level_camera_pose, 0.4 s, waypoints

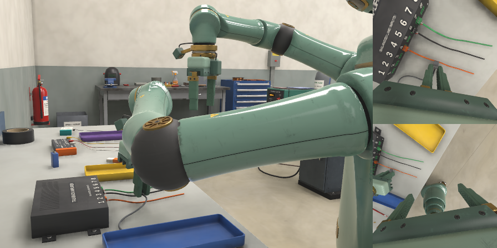R 45 97 913, 0 100 0, 41 0 91, 110. L -96 280 745, -11 98 15, 79 -1 62, 11. Camera 1179, 0 17 99, 100 -2 0
R511524478500600500541500591110 L476570436489598515579499562011

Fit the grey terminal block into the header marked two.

L474570431482598506530500595000
